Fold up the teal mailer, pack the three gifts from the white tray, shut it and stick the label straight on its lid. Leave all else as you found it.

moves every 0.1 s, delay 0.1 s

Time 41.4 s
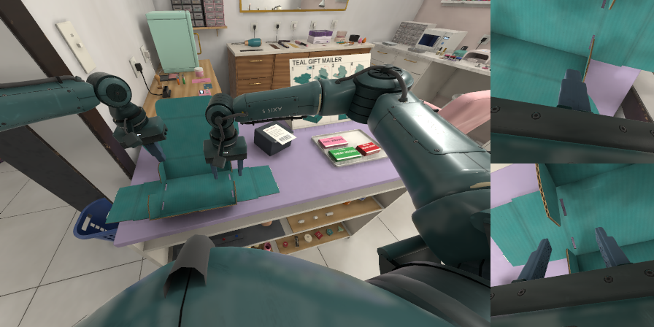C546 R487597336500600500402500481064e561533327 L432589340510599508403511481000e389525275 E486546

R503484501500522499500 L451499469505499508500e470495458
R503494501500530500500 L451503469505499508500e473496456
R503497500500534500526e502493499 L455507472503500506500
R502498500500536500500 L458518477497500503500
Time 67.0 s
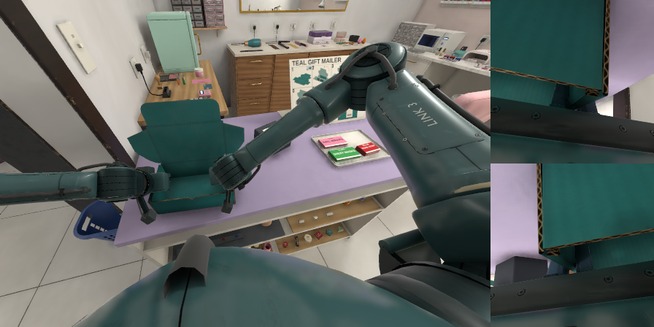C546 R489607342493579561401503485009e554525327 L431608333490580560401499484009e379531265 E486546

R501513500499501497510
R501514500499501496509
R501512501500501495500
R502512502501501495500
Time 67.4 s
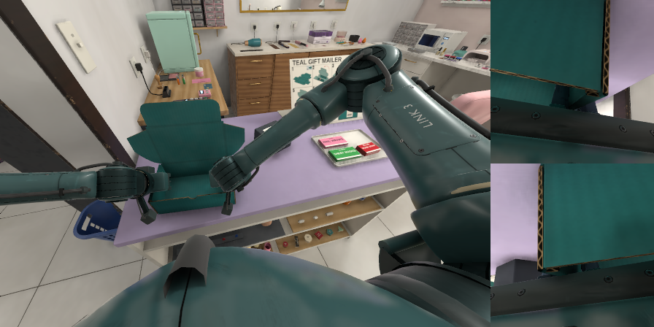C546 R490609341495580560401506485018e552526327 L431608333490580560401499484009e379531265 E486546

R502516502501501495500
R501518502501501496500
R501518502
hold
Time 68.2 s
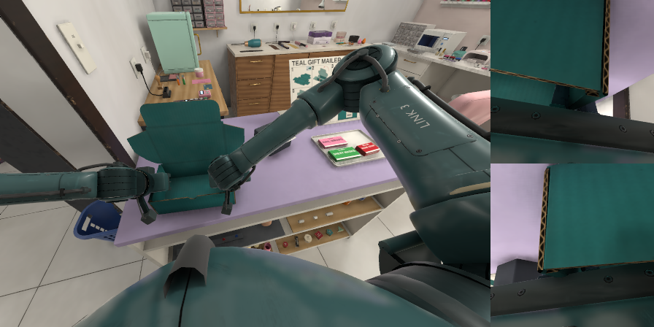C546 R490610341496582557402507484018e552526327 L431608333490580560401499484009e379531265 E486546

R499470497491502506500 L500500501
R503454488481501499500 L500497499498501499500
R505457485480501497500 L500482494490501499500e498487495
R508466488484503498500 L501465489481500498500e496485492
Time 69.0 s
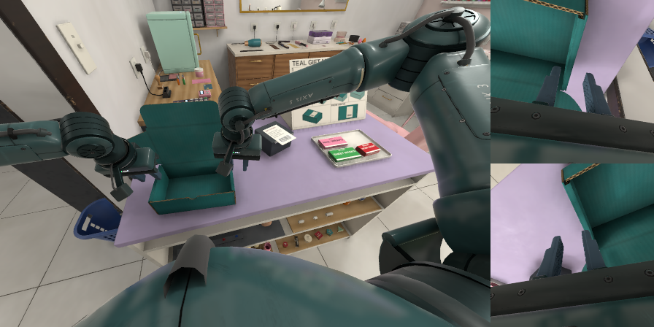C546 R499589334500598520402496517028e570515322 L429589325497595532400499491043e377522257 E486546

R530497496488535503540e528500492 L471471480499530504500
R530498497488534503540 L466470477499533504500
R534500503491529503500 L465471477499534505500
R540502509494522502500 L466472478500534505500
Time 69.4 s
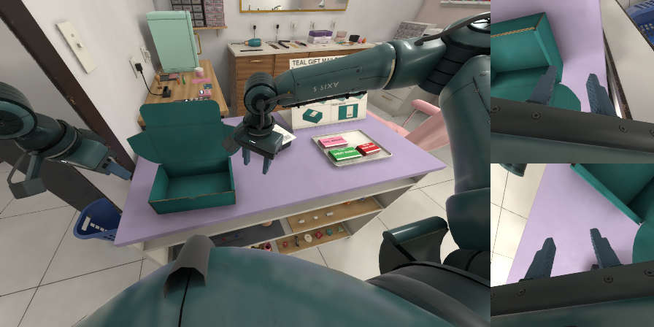C546 R510587333501600504419498559056e580515320 L417577316505595530405495531044e371522243 E486546

R547504515496516501500 L475480484500524503500
R552506522499512500500e538509480 L489492493500510502500
R553508527500511499500e535509479 L498500500499502501500
R554508528500511499500e531510479
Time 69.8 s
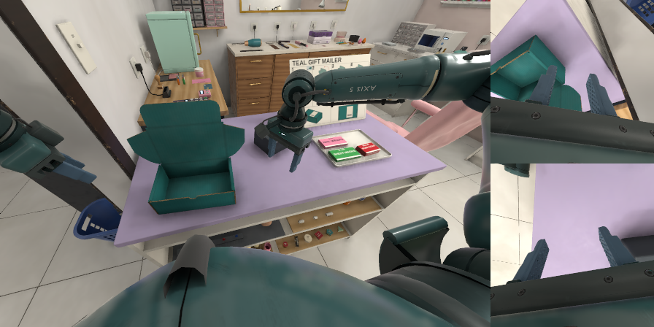C546 R531589340499600500435500576073e597520312 L409570311510595528418492557044e368525230 E486546

R555507527500510499500e527511480
R554506527500510500500e523510481 L500500500
R555508527500511500500
R554508527501510499500
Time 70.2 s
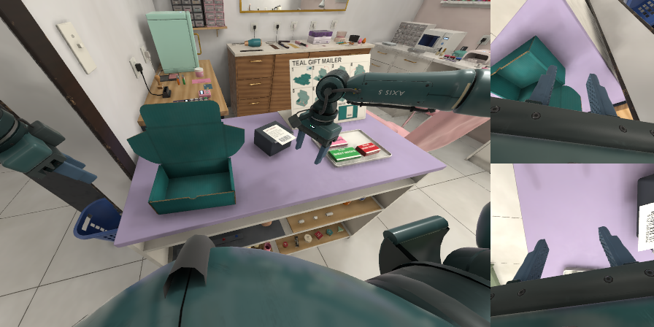C546 R558593353499600499450500587073e611525302 L409570311510596527418492557044e368525231 E486546

R553507526501510499500
R549506524500510500500
R549507525500510500500
R552507527500510499500e499503502
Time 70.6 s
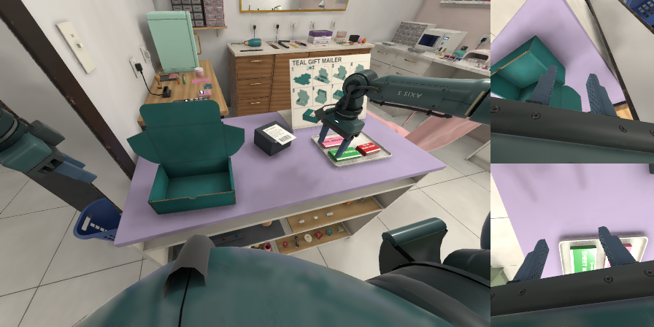C546 R578595363499600500462500592073e614528299 L409570311510596527418492557044e368525231 E486546

R553508527500510499500e496500504
R552507527501510500500
R538505519501507500500
R515502508
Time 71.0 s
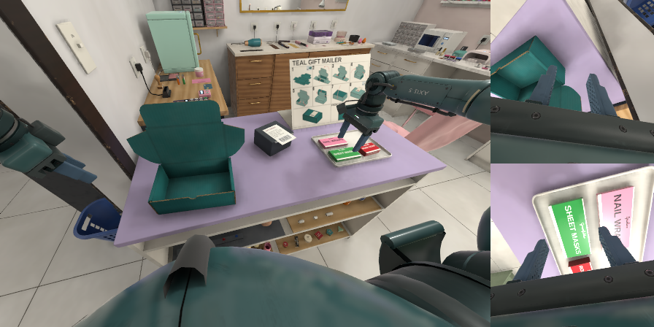C546 R601599374499600500477500597073e612530301 L409570311510596527418492557044e367525231 E486546

R501500502
R499500501500500499500
hold
hold
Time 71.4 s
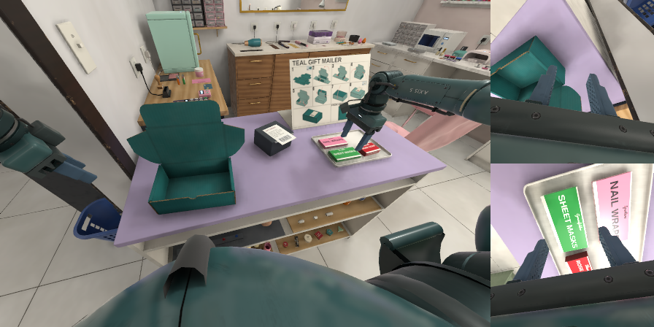C546 R602599375500600500477500597073e612530302 L409570311510596527418492557044e368525231 E486546

R498511497
R497526493500499500500
R498532493
R499528497
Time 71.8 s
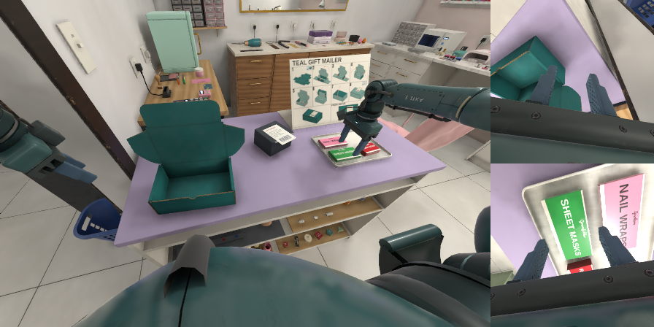C546 R601606373500600500476500597073e612532302 L409570311510596527418492557044e368525231 E486546

R499517499
R499507500
R500501500
R500500500500500500460
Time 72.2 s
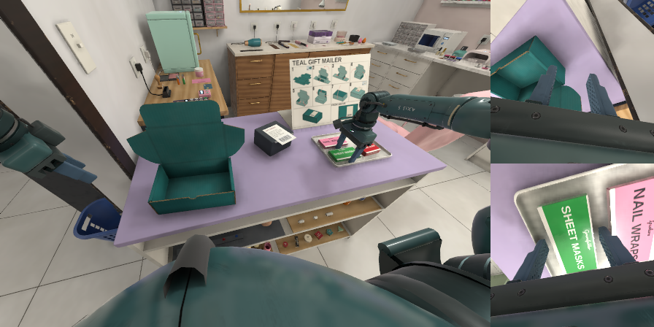C546 R601612372500600500476500597073e612535302 L409570311510596527418492557044e368525231 E486546

R500500500500500500460
R500500500500500500460
R500500500500500500460
R500500500500500500490
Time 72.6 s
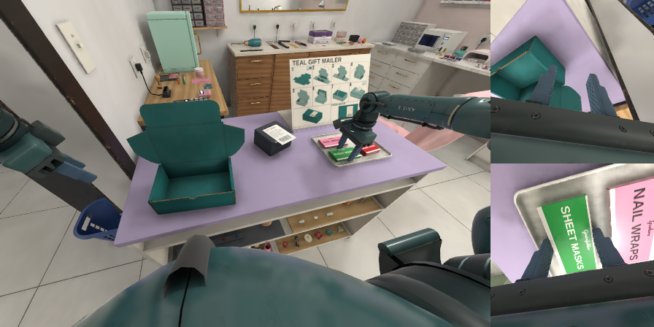C546 R601612372500600500476500597056e612535302 L409570311510596527418492557044e368525231 E486546

R500500500500500500490
R500500500500500500490
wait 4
R501476500
R500455499
R494454497500498500500
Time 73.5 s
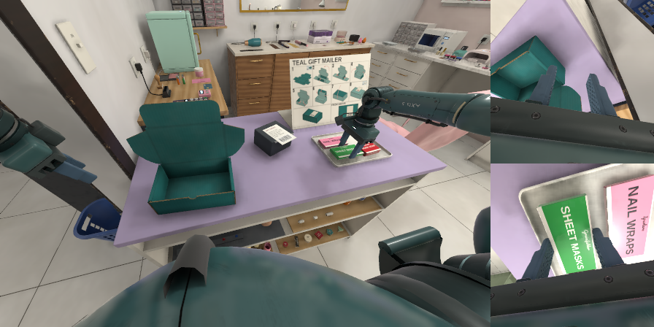C546 R601603372500600500476500597056e613532300 L409570311510596527418492557044e368525231 E486546

R486468493500495500500
R475482489500492500500e504491493
R465490484500488500500
R455494479500485500500
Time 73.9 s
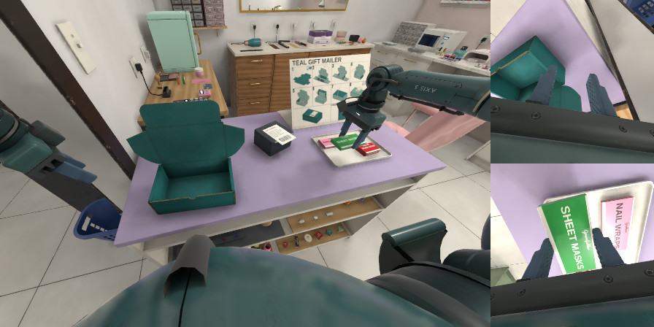C546 R591593368500600500465500594056e615529298 L409570311510596527418492557044e368525231 E486546

R449496475500483500500
R443496473499481500500
R441495472499480500500e491491509
R441496472499480500500e488489512
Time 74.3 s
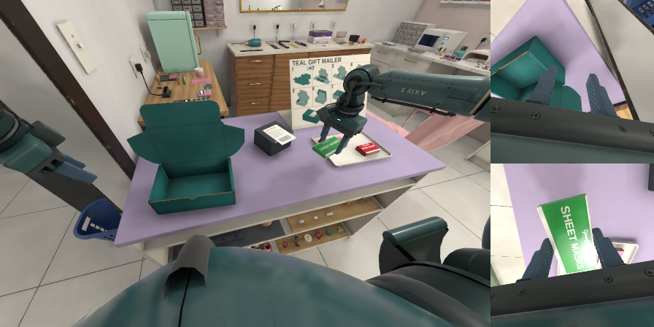C546 R567591356501600500440500580056e613527299 L409570311510596527418492557044e368525231 E486546

R444495473500481501500e484490515
R445496474499482501500
R445496475499482501500
R445496474500481501500
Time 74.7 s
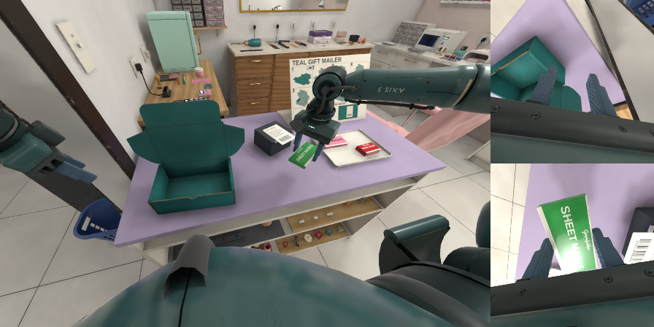C546 R546589346500600500423500563056e608523304 L409570311510596527418492557044e368525231 E486546

R445496474500481501500
R443495473500481500500e462486523
R440496474499481500500e454486524
R440497480499483500500e450492523
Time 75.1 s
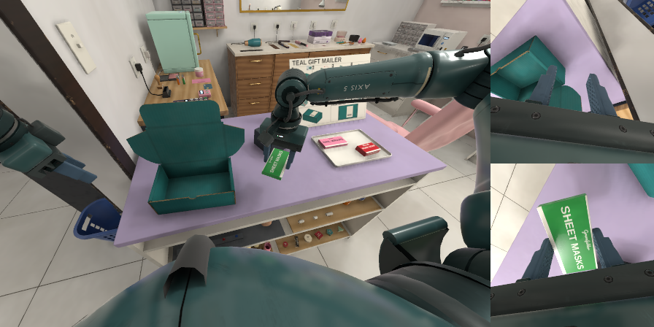C546 R521588335501600500408500539056e594519314 L409570311510596527418492557044e368525231 E486546

R441499487500485501500e447497520
R441500493500487501500e446497516
R441501496500488501500e444500512
R438501497500488501500e441503508
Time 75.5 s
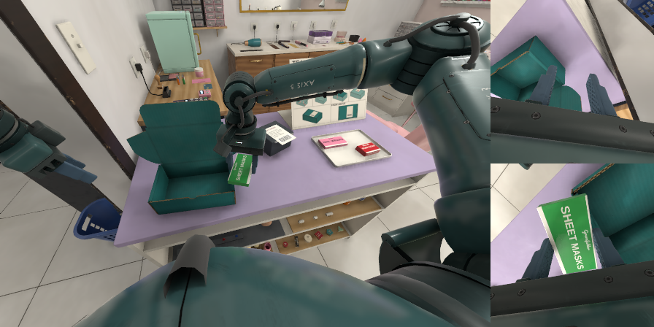C546 R492587330501600500401501515056e565516324 L409570311510596527418492557044e368525231 E486546

R436501497500488501500
R437501497500488501500
R440501497500488501500
R444502498500489500500
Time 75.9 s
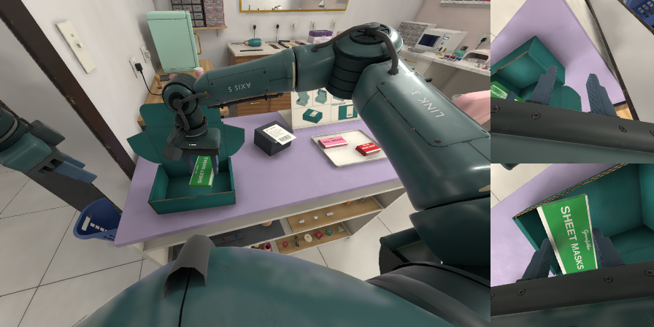C546 R465587329500600499400500497056e538520324 L409570311510596527418492557044e368525231 E486546

R449504498501490500500
R462511499501493501500
R478520501500496501500
R491536503500498501500
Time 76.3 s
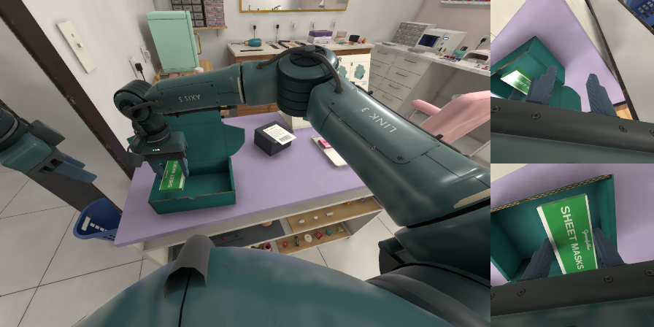C546 R449591328500600500401500486056e524524320 L409570311510596527418492557044e368525231 E486546

R497548503
R499545502
R500535502500500500510
R500519501501500500508
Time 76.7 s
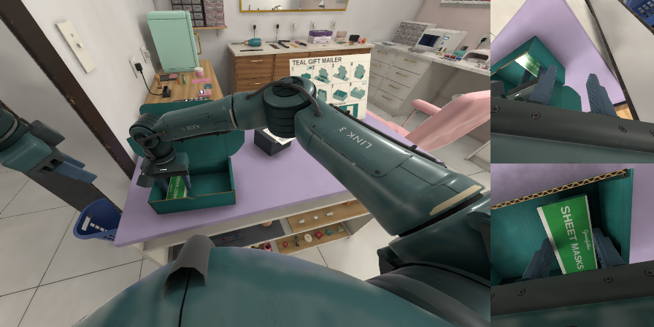C546 R448611329500600499401500485056e519537319 L409570311510596527418492557044e368525231 E486546

hold
hold
hold
hold
hold
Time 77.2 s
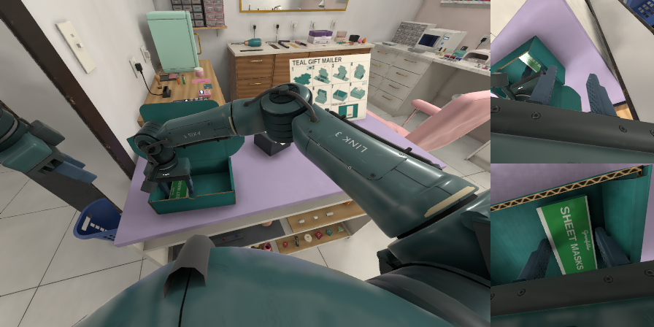C546 R448612329500600500401500485064e519537319 L409570311510596527418492557044e368525231 E486546

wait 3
R501474500e503483501
R501450499e506470501
R503444499e507466500
R506455499e509474500
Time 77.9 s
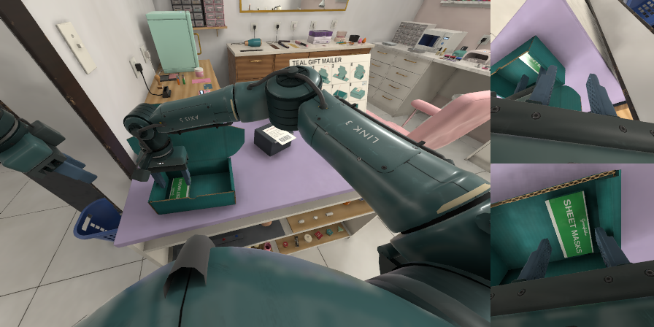C546 R448596329500600501401500485064e521527319 L409570311510596527418492557044e368525231 E486546

R515469500500503500500
R527483501501506500500
R542493503503509499500
R554498503504511499500
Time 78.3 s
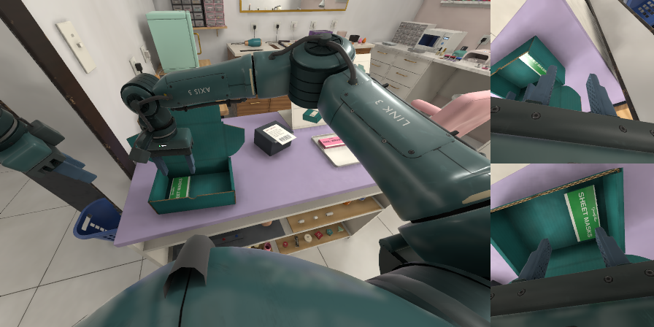C546 R460587329500600503400500493064e533519322 L409570311510596527418492557044e368525231 E486546

R561500503504512500500
R565500504504513500506e560487503
R565500504503513499500e558489498
R564500504503513499500e557491493
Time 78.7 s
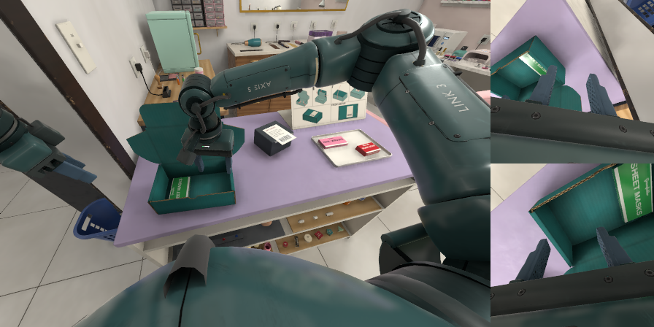C546 R487587330501600509401500512070e559514324 L409570311510596527418492557044e368525231 E486546

R562500504504512499500
R560500506504512499500
R556502513502514499500
R550504521501515499500
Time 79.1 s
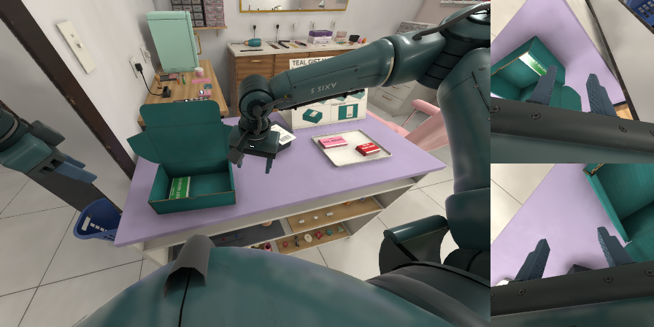C546 R512587333503599513405499531070e582514318 L409570311510596527418492557044e368525231 E486546

R549505530500516499500e535507485
R551506536500517499500e531508485
R552507538500518499500e528510486
R552508538500519499500e524511487
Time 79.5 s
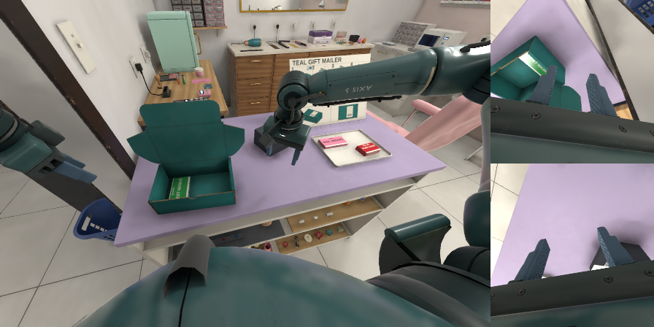C546 R534590347507599511416500554070e597518312 L409570311510596528418492557044e368525231 E486546

R552507539500519500500e519510489
R551507538500518500500e515509491
R551507537501518499500e510508494
R550508537501518499500e505509498
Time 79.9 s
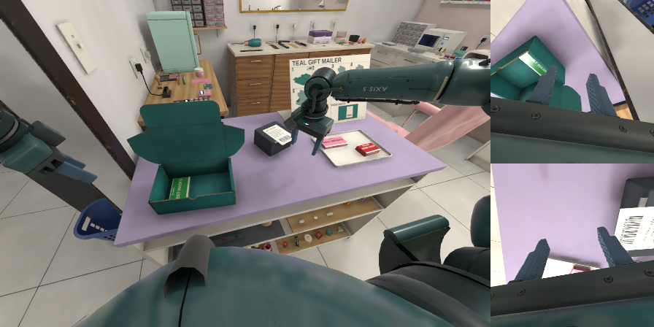C546 R554592361509599509431500573070e603521308 L409571311510596527418492557044e368525231 E486546

R548507536500518500500e501507501
R546506534500517500500
R547507536501517499500
R548507537501517500500
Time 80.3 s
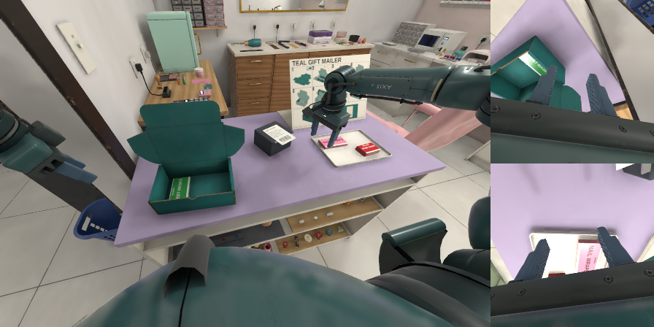C546 R576596376512599506453500588070e604525308 L409571311510596527418492557044e368525231 E486546

R545506534500516500500
R540506531500515500500
R530505524501511500500
R514503512501505499500
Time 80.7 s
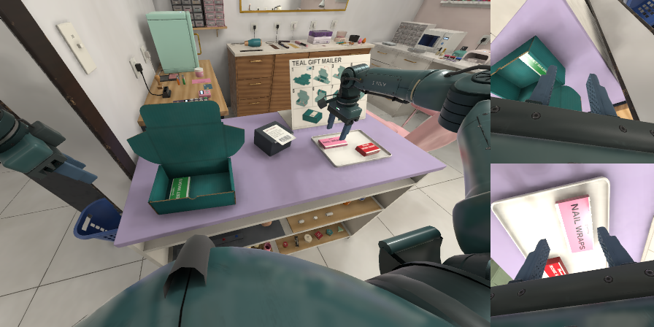C546 R596598391513599503476500597070e595531316 L409571311510596527418492557044e368525231 E486546

hold
R498500501
hold
R499500501500500500500
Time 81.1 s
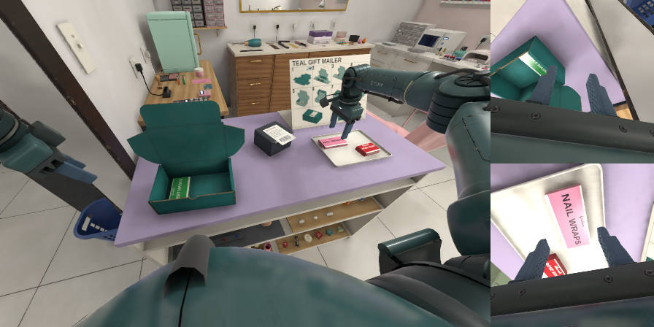C546 R597598392514599503477500597070e594532317 L409571311510596527418492557044e368525231 E486546

hold
R500500500
R500508499
R500523498500499500500
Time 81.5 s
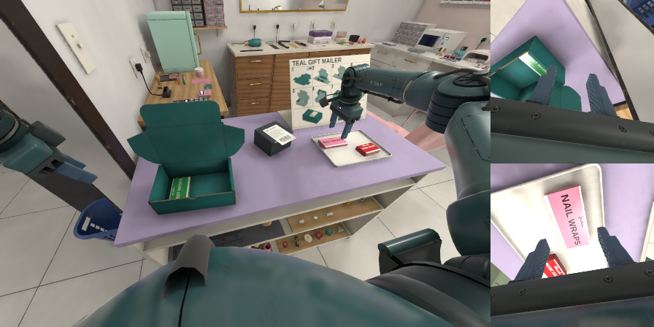C546 R597599392514599503477500597070e593532317 L409571311510596527418492557044e368525231 E486546

R500532498
R500529499
R500520500
hold
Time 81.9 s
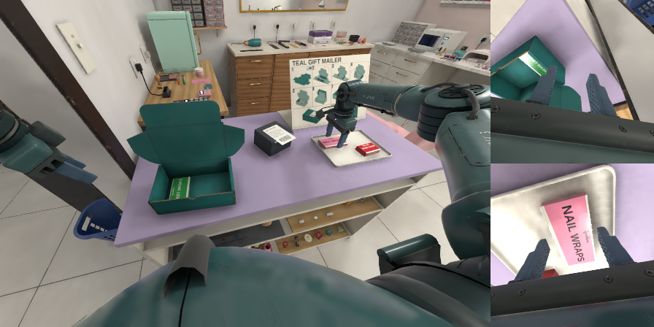C546 R597611391514599503477500597070e593537317 L409571311510596527418492557044e368525231 E486546

R500502500
R500499500500500501460
R500500500500500500460
R500500500500500500460
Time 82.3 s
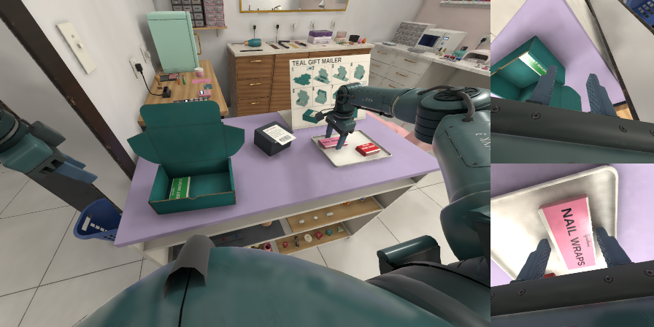C546 R597612391514599503477500597058e593538318 L409571311510596527418492557044e368525231 E486546

R499500500500500500460
R500500500500500500490
R500500500500500500490
R500500500500500500490
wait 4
R500476500
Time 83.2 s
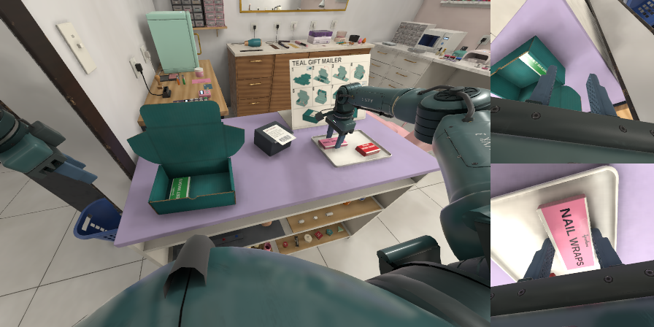C546 R597612391514599503477500597053e593538318 L409571311510596527418492557044e368525231 E486546

R499454500
R495453496500498500500e508475493
R488468491500495500500e510478491
R478483483500492500500
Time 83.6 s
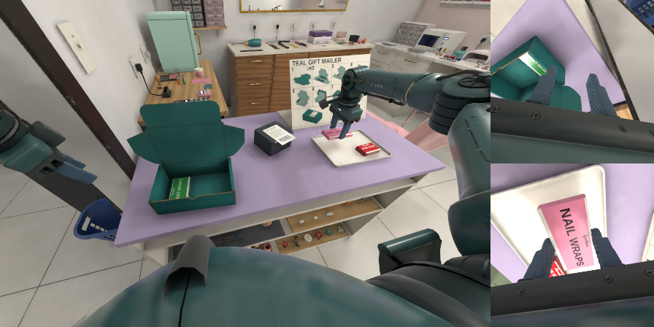C546 R596597391513599504475500597053e595531316 L409571311510596527418492557044e368525231 E486546

R467491476500488500500
R458494470500485500500
R452495466500483500500
R449496463499482500500
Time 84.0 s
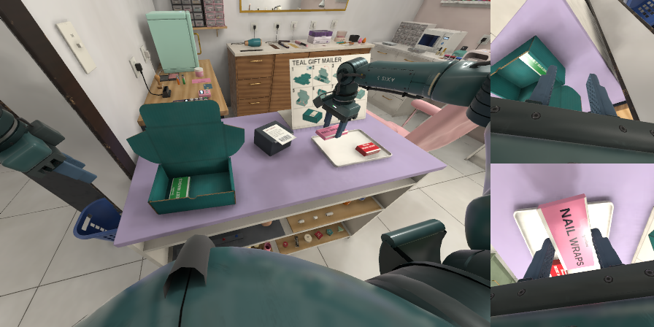C546 R580592379513599507456499590053e604524308 L409570311510596527418492557044e368525231 E486546

R448496463499481500500e502492496
R447496463500481500500e497490500
R446496463500482500500
R445496461499481501500
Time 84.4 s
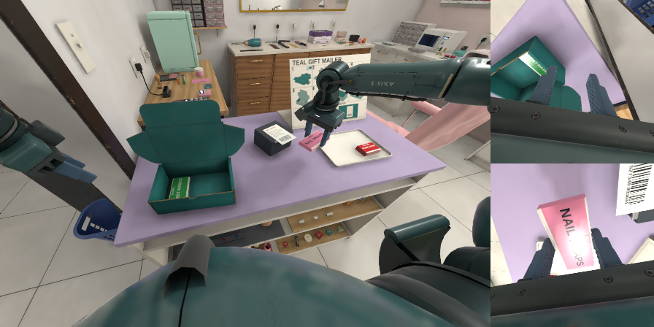C546 R557590363511599510433500574053e603520308 L409570311510596527418492557044e368525231 E486546

R443496460499480501500
R445496461499480500500e478489513
R446496462499481500500e473488515
R448496463499482501500e470489515
